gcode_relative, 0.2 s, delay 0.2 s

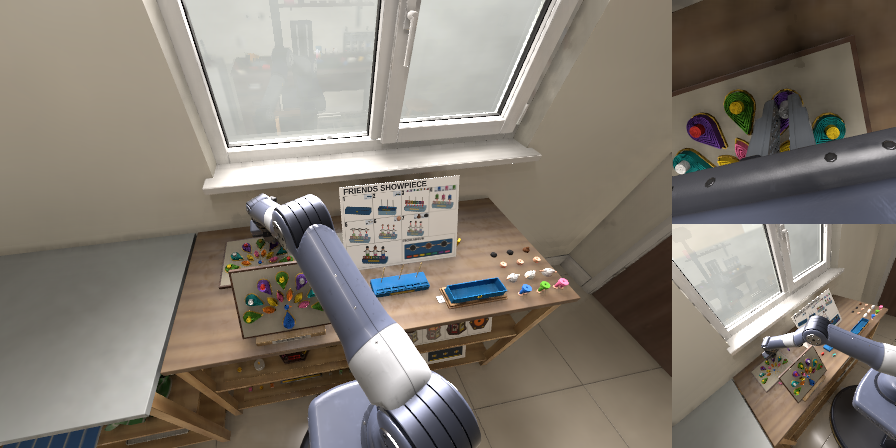R 709 258 48, 30 0 -95, 0 -100 0, 12. Base. Camera 22 140 785, 69 -12 -71, -17 -98 0

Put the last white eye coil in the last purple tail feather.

G91 G1 X0.2 Y-0.3 Z-3.7 A-0.2 B1.7 C0.0 S7.4
